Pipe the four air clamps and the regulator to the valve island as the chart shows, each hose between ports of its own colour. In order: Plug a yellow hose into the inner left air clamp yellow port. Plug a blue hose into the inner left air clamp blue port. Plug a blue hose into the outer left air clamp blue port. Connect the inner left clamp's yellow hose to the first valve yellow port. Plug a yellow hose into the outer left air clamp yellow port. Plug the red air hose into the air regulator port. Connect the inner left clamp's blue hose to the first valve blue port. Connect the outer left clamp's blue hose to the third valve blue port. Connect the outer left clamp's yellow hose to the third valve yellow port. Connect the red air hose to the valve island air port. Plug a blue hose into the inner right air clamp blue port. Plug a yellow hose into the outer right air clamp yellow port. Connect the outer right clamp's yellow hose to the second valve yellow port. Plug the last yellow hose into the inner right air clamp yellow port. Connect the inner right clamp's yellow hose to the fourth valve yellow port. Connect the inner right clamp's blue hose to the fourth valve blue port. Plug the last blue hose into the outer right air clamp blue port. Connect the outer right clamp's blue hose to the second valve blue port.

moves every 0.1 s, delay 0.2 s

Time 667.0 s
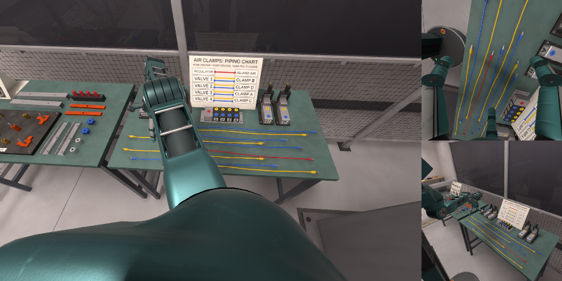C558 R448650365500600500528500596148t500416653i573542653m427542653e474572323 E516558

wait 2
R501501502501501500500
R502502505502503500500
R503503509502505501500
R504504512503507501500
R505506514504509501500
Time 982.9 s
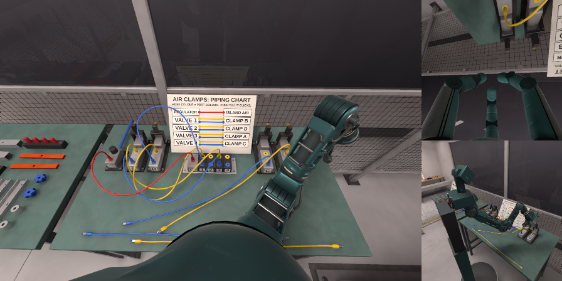C551 R599608352526564573427464558026t500479653i518511653m481511653e547618292 E513551

R500479500e500479500
R500478500e500479500
R500479500e500479500
R500479500e500479500
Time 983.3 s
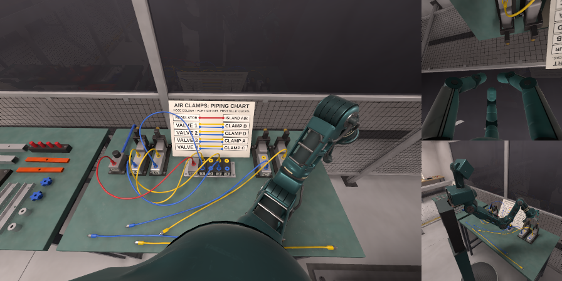C551 R599608352526564573427464558026t500479653i518511653m481511653e547618292 E513551

R500479500e500479500
R499480500e500480500
R499481500e500480500
R500481500e500480500
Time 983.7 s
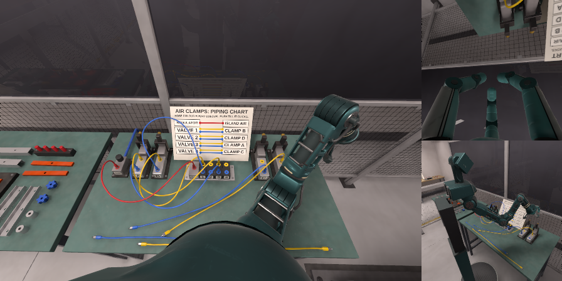C551 R599608352526564573427464558026t500479653i518511653m481511653e547619292 E513551

R500482500e499481499
R500486500e498483497
R500491500e498489498
hold
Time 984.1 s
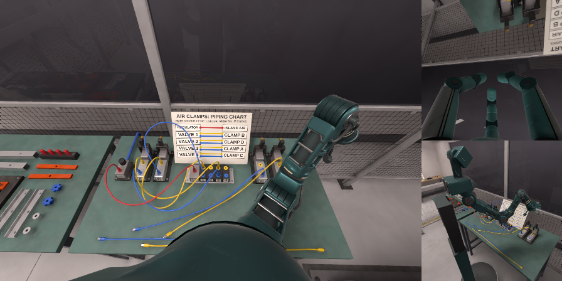C551 R599609352526564573427464558026t500479653i518511653m481511653e546619291 E513551

hold
hold
hold
hold
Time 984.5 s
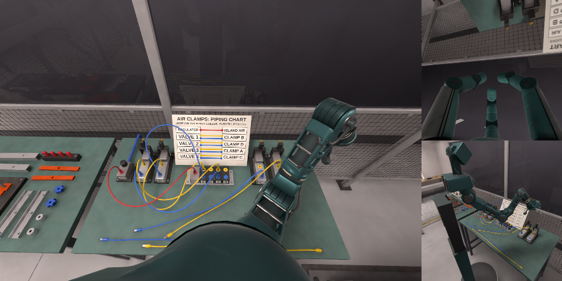C551 R599610352526564573427464558026t500479653i518511653m481511653e546620291 E513551

R495505500502501502500
R490512499506503505500
R482523499510506509500
R475531498514508512500
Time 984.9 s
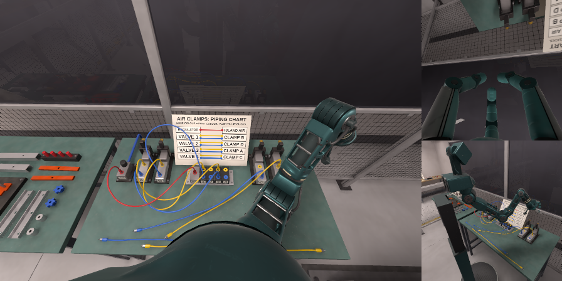C551 R598611352526562574428461558026t500479653i518511653m481511653e545623289 E513551

R466539497517510516500
R460542496518513520500
R457543494517514523500
R455541492516514524500
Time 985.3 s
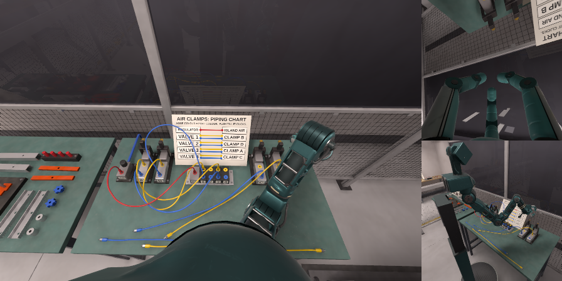C551 R586626351525550583447436555026t500479653i518511653m481511653e532637278 E513551

R454538491513515525500
R453535489511515527500
R452532487508515529500
R450530486506515530500
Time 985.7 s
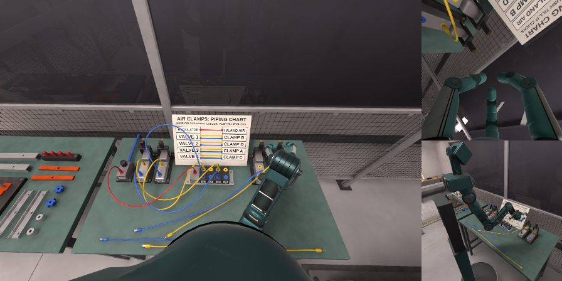C551 R566642348528541587486412546026t500479653i518511653m481511653e517647262 E513551

R450528484504515530500
R450525482502515530500
R450522481499515531500
R450520480496514531500
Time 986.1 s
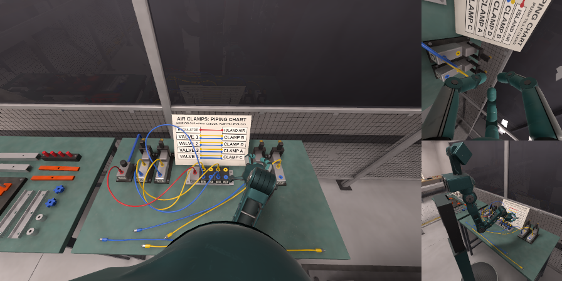C551 R545656341530546584535413535026t500479653i518511653m481511653e507650249 E513551

R451518478494513531500
R452516476492512531500
R452513474490510530500
R453512472488509530500
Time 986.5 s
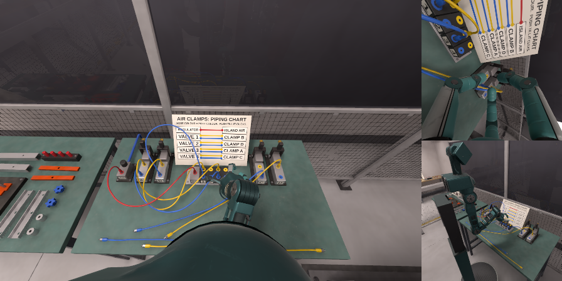C551 R520665330520566573580446526026t500479653i518511653m481511653e503650239 E513551

R455510470486508530500
R457509469484506530500
R459508469482504529500
R461507468481502528500
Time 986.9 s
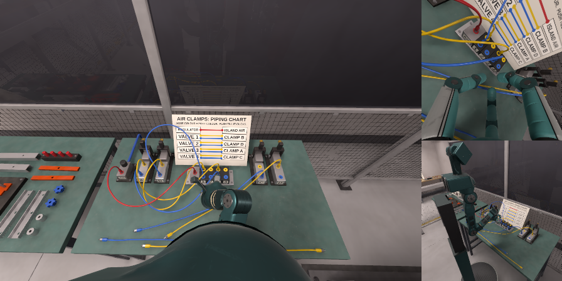C551 R499670317495582556597491522026t500479653i518511653m481511653e500650232 E513551

R463505466480500527500
R465504465479499527500
R467503465479498527500
R469504466479497526500
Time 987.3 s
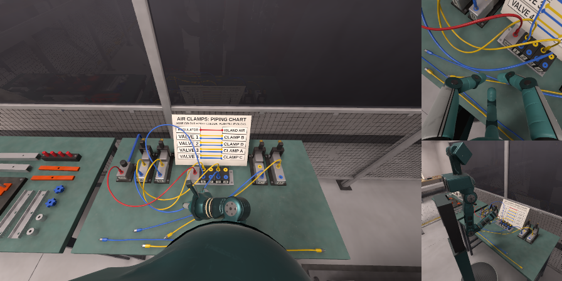C551 R481673301461586531592536516026t500479653i518510653m481511653e498649227 E513551

R473508469481496523500
R477514474484496519500
R484523482488496514500
R490531490492496508500
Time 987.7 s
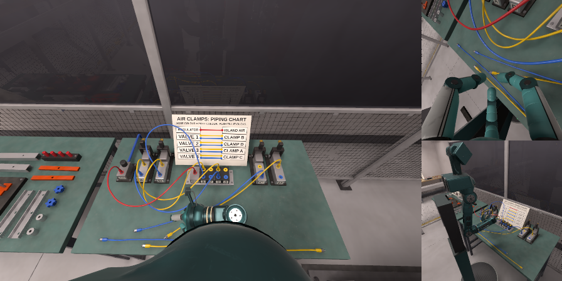C551 R469675288434575508575566506026t500479653i518510653m481511653e496648223 E513551

R495538496496495503500
R499542499499495500500
R501540500500496499500
R501534500500497499500
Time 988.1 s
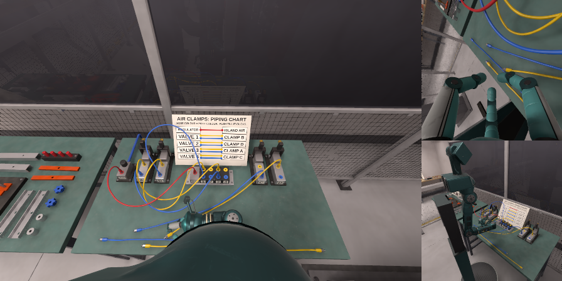C551 R465692284426567495567574504026t500479653i518510653m481511653e498649227 E513551

R500524500500498499500
R500515500
R500507500501499499500
R500502500
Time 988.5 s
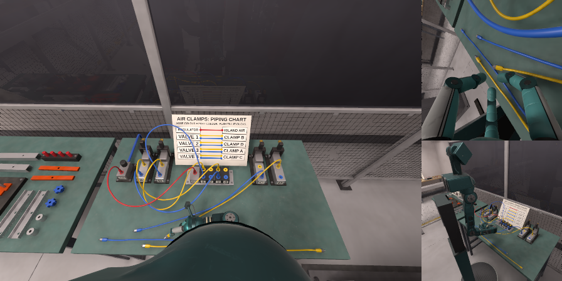C551 R465703284427568493567574506026t500479653i518510653m481511653e500650232 E513551

hold
hold
hold
hold
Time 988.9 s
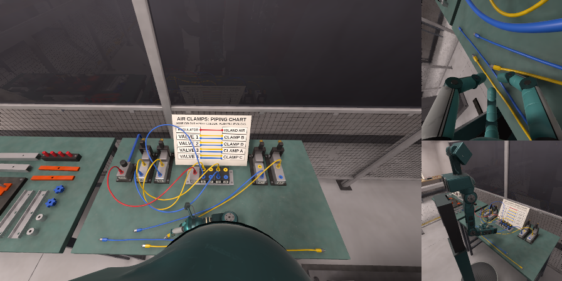C551 R465703284427568493568573507026t500479653i518510653m481511653e500650232 E513551

hold
R496503502499498501500
R491506504499494502500
R486510506499490504500
R482513508499487505500
R482513508499488504500
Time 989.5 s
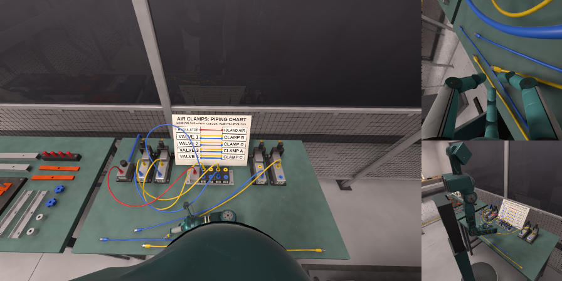C551 R463705285426567488566575510026t500479653i518510653m481511653e503650239 E513551

R486512507499491503500
R491508506499495502500
R495504507
R496502507
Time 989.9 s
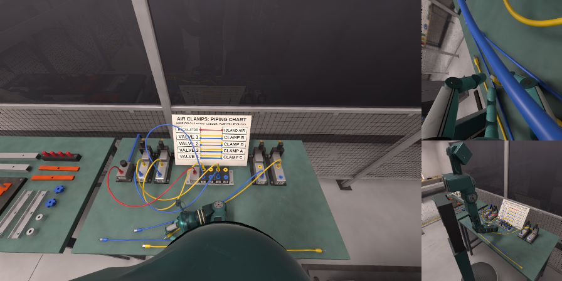C551 R456711287425562475559579519026t500479653i518510653m481511653e504650253 E513551

R496501508
R498501504
R500502500
R501503497
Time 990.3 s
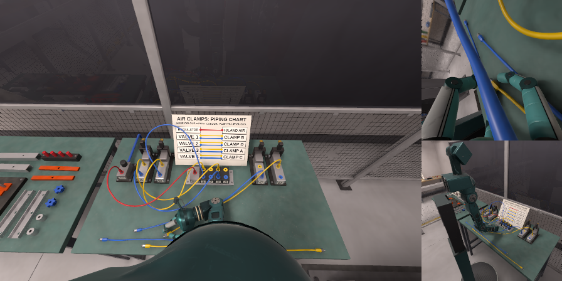C551 R454711291425561474558579519026t500479653i518510653m481511653e504649257 E513551

R501505497
R501505498
R501504499
hold
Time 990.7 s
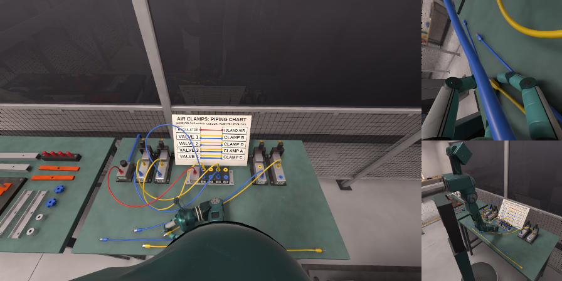C551 R454713290425561475558579519026t500479653i518510653m481511653e505649258 E513551

R500503500
Ri501501500
R500503499i502501500
hold
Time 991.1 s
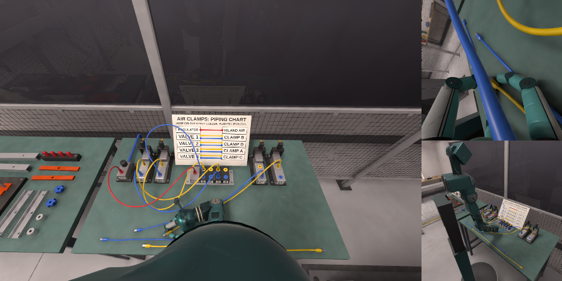C551 R454713290425561475558579520024t500479653i517510652m483510652e504649258 E513551

hold
Ri503502501m498501501
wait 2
Rt500506500i498499501m503498501
Ri497498501
Rt500506500
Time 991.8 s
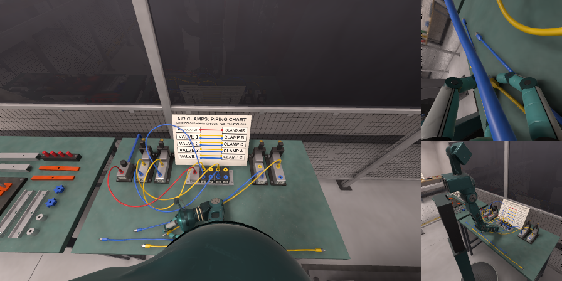C551 R454713290425562475558579520023t500480653i517510652m483510652e504649258 E513551

Rt500506500i496498500m504497500
Rt500506500i501500500m502499500
Rt500506500m499500500
Rt500506500
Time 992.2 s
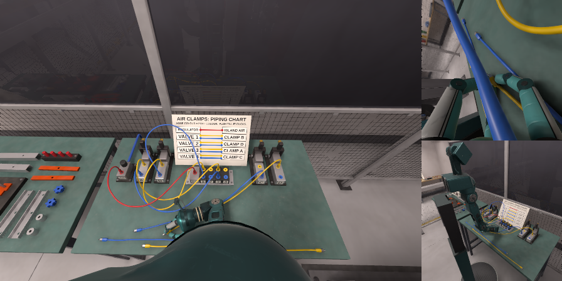C551 R454713290425562475558579519012t500488653i513508652m487507653e504649258 E513551

Rt500502499i499500500m502499499
Rt500508495i489494495m512493494
Rt500518487i476486484m525485483
Rt500527480i465480470m536479469
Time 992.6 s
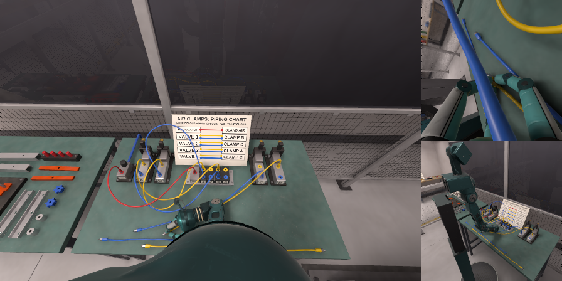C551 R454714290425562475558579519009t500493653i513508652m487508652e505649258 E513551

Rt500524481i465480467m536479466
Ri467481469m535480467
hold
hold
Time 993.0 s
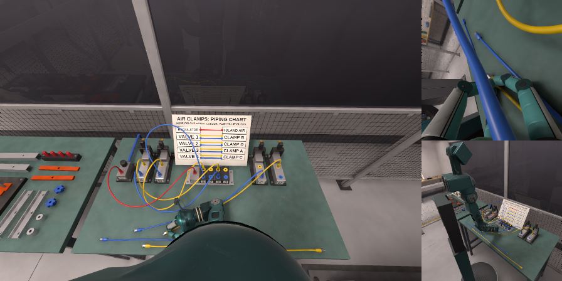C551 R454714290425562475558579519000t500500648i510506650m490506651e505649258 E513551

hold
R500500500
R500497500
R500494498
R500490494
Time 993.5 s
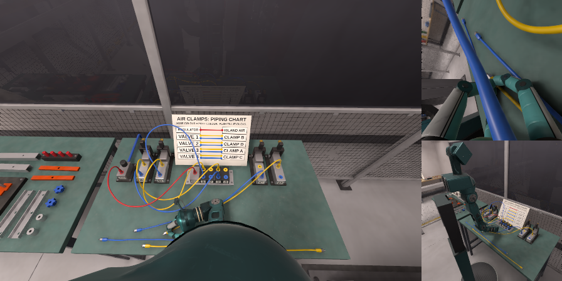C551 R454713289426562475559579519000t500500647i510506650m490506651e505649257 E513551

R500488489i467481470
R501487483
R501488484
R501488490
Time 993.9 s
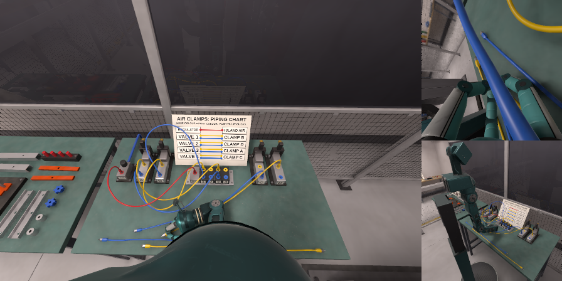C551 R454708285426562475559579519000t500500647i510506650m490506651e504650248 E513551

R500491496
hold
hold
hold
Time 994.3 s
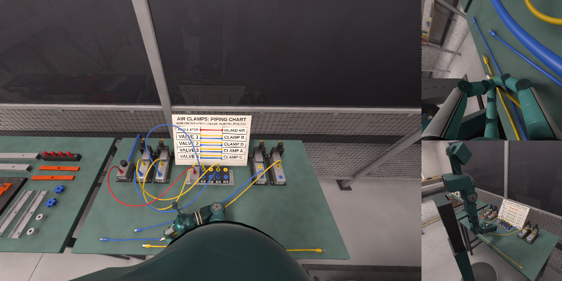C551 R455705282426562475559579519000t500500647i510506650m490506651e504650243 E513551

hold
hold
R500495500501501500500
R501490501502502499500
R502482502504502496500
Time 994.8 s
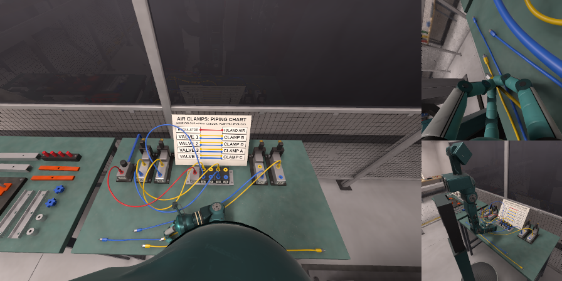C551 R455705282425562475559579519000t500500647i510506650m490506651e504650243 E513551

R503474503507502494500
R506467506512503491500
R508462511517503488500
R509458519520503486500
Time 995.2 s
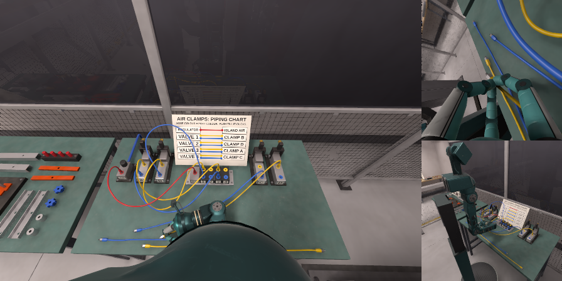C551 R456694284431571485566570525000t500500647i510506650m490506651e503650233 E513551

R511458525523503484500i467481469
R513461532526503482500
R514465537527503482500
R517472540527501481500
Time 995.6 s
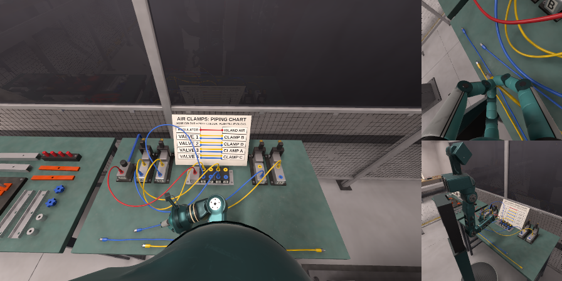C551 R461679294447584510580545539000t500500647i510506650m490506651e503650230 E513551

R519479542527499480500
R522485544527497479500
R524490545526495478500
R526495546524492476500
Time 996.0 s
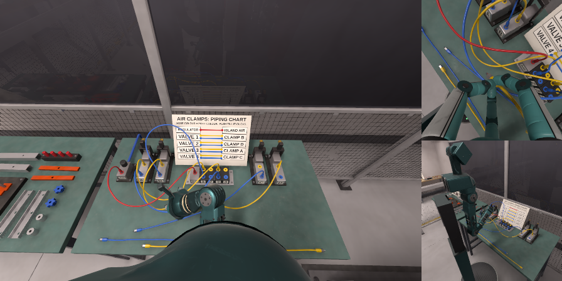C551 R470668312473585546587502549000t500500647i510506650m490506651e504650237 E513551

R527499547521490475500
R528502547518487474500
R529505547514485473500t500520484
R530508545510483472500
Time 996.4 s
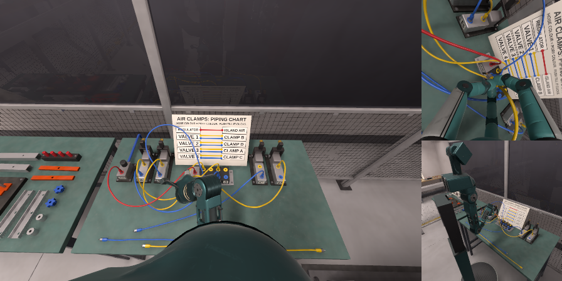C551 R482665333493571570573455552000t500500647i510506650m490506651e503650246 E513551

R530511542506482473500
R528517535501483475500
R524523528497485479500
R517530519493489485500
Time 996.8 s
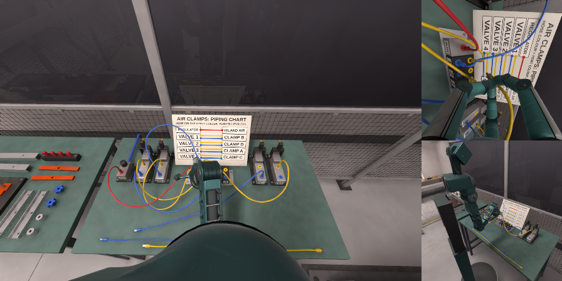C551 R495669352500562579534426558000t500500647i510506650m490506651e503649259 E513551

R511535511492493490500
R505536505492496494500
R502532501492499498500
R500524500494500500500
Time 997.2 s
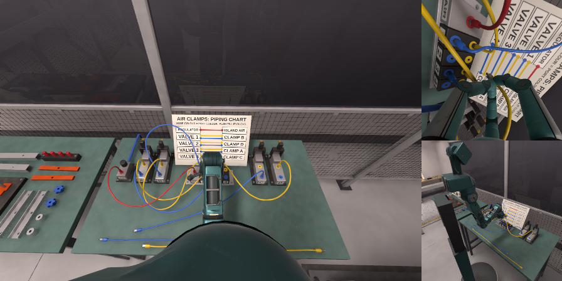C551 R502684359501570572508429570000t500500647i510506650m490506651e503647266 E513551

R500516500497500500500
R501509500498500500500
R501504500
hold
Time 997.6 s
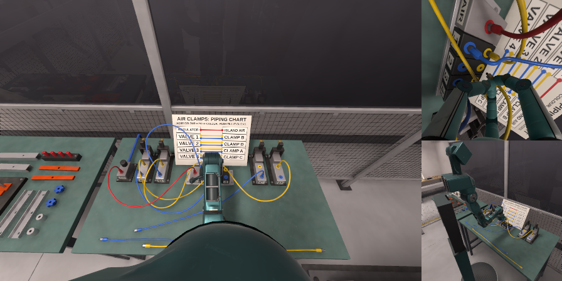C551 R502691360502574568508433573000t500500647i510506650m490506651e503646269 E513551

hold
hold
hold
hold
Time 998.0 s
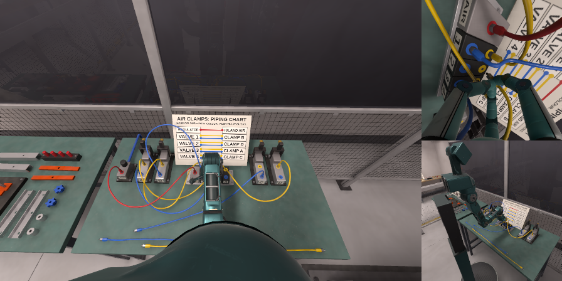C551 R502691359502574567508433574000t500500647i510506650m490506651e503646269 E513551

hold
hold
R501504501
R501506501500499500500
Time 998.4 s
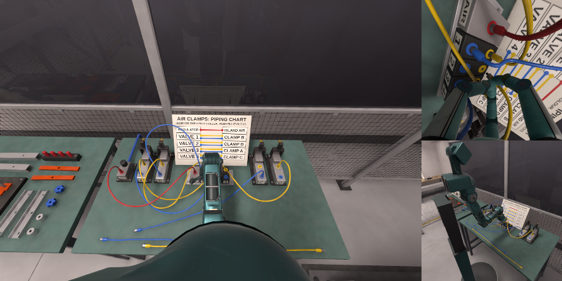C551 R502692359502574567508433574000t500500647i510506650m490506651e503646269 E513551

R501509500
R501511500499499499500
R501511500
R501510501
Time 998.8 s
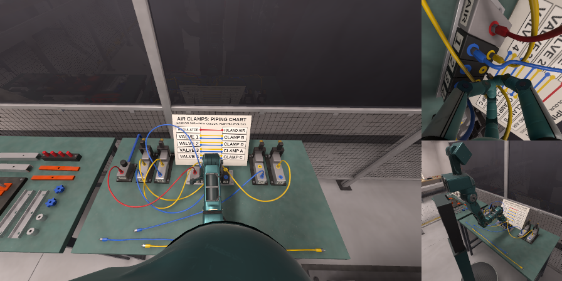C551 R502694360502574567506433574000t500500647i510506650m490506651e503646269 E513551

R502511501
R502511501
R502510500
R502510500
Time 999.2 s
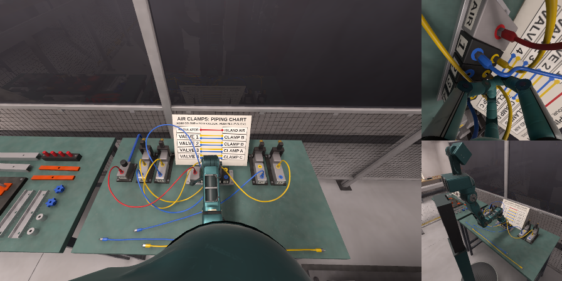C551 R502696360503573568505432573000t500501647i510506650m490506651e503646269 E513551

R502510500
hold
hold
hold
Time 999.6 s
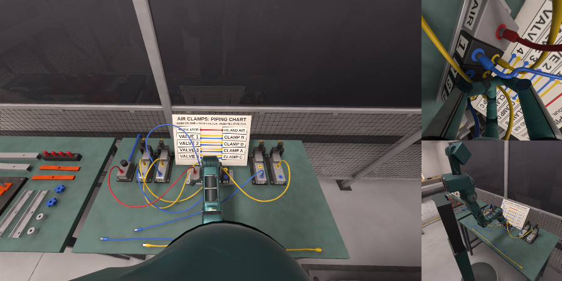C551 R502697360503573568505432573000t500501647i510506650m490506651e503646269 E513551

hold
hold
hold
R502506500t500517487i469482473m532481471
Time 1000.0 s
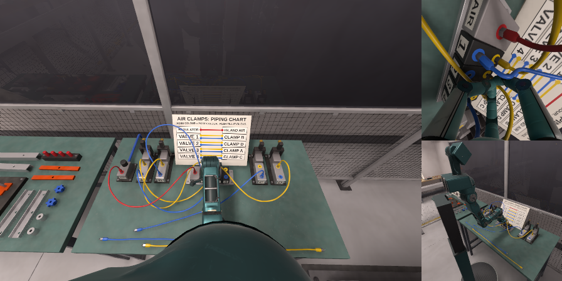C551 R501697360503573568505432573000t500501647i510506650m490506651e503646269 E513551

R501503501t500503496i482490487m518489486
R501502502496500501500t500486503i500500499m500500498
R501502504493499501500t500480505i507504502m493504501
R502501505490499501500i508505502m491505502
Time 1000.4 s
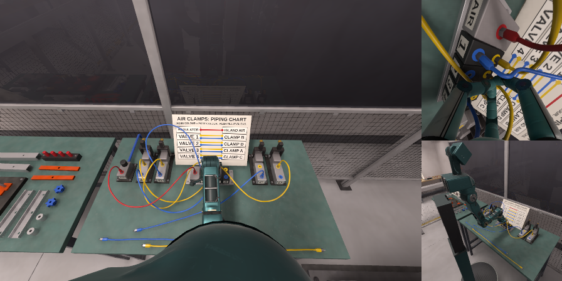C551 R501697360503575566505434575003t500495648i511506650m490506650e503646269 E513551

R503501506487499501500i508505503m491505503
R503500508485499501500t500497501i504502501m491505503
R503500508485499500500i501500501m491505503
R503500507488499500500i499500500
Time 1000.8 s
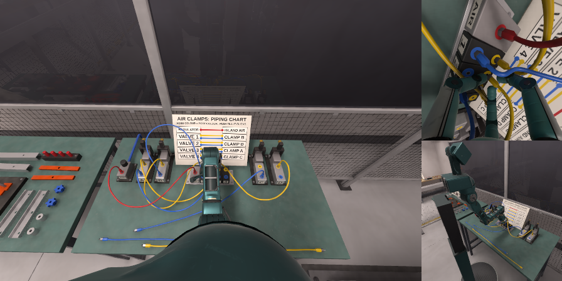C551 R502696362502585553503447585022t500481652i518510653m485508651e503641281 E513551

R502500504492500501500
R502500502496500501500m494503502
hold
hold
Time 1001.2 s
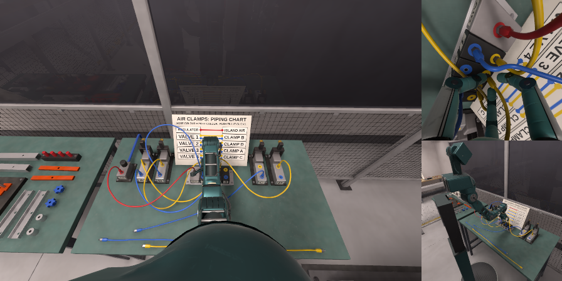C551 R502696363501590543502457590025t500480652i518510653m481511653e503637288 E513551

hold
Rm497502501
hold
Rm498501501
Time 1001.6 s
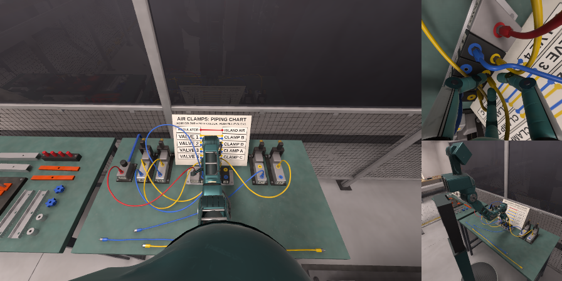C551 R502696363501591542502458591025t500480652i518510653m481511653e503636288 E513551

hold
hold
R501500500t500505500i495497500m504498500
R500500500m505497500
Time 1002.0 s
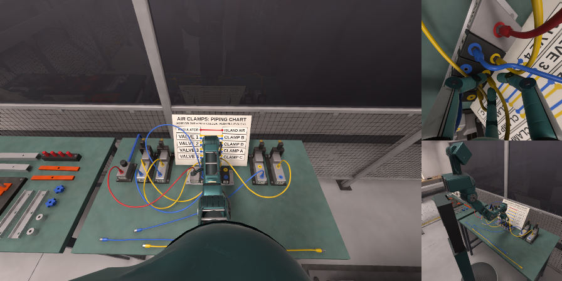C551 R502696363501591542502458591025t500480652i518510653m482511653e503636288 E513551

Ri495497500m505497500
Rt500505500i495497500m504498500
Rt500505500i495497500m499500500
Rt500501500i495497500
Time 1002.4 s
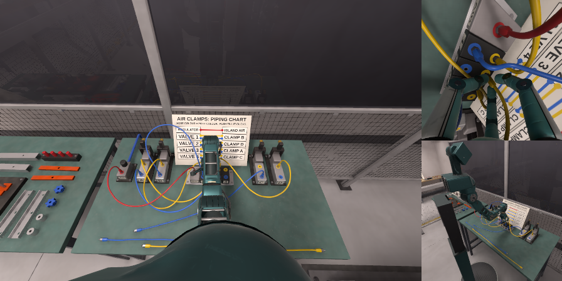C551 R501696363501590543502457590012t500485652i512507653m488507653e503637289 E513551

R501503501t500512494i484491490m516491491
R501506500t500524485i470483476m531482478
R501509500t500533477i461478461m539477464
R501513501t500531478i462478463m538478465
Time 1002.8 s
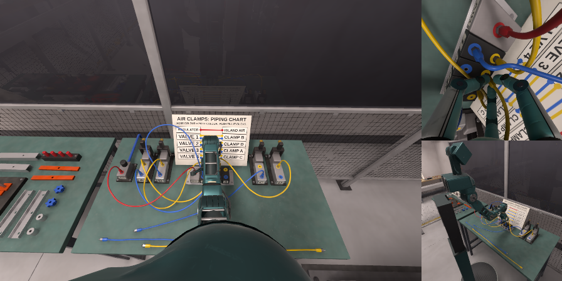C551 R502696363501590543502457590007t500488652i510506653m489506652e503637289 E513551

R501515502
R501516502
Rt500529480
R501515502
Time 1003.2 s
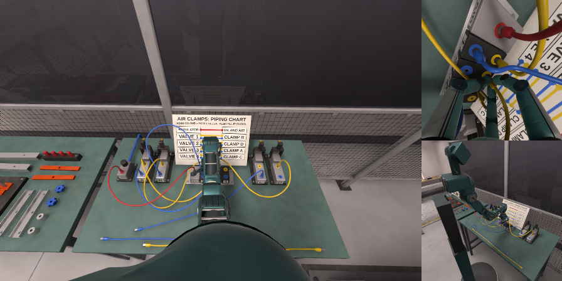C551 R502698365501590543502457590006t500490650i509505652m489506651e503636291 E513551

hold
hold
R501511502
R502507501
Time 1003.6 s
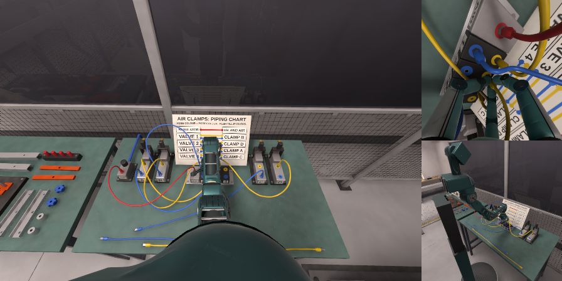C551 R502698364501590543502457590006t500490650i509505652m489506651e503636291 E513551

R502505500
R502506499
R502509499
R502512499
